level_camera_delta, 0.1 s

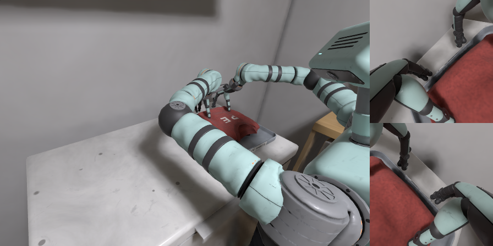R 197 390 814, -3 97 -22, -68 14 72, 79, tips 12 -7 104, 18 86 105, 3 85 105. L 104 391 749, 22 98 -4, 46 -13 -88, 80, tips 12 7 104, 18 -86 105, 4 -86 105. Base. Camera 447, 2 51 86, 100 -5 0

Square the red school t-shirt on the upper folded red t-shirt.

R500507500503500503501t500499500i500501500m500501500 L500506500504500502501t500500500i500500500m500500500
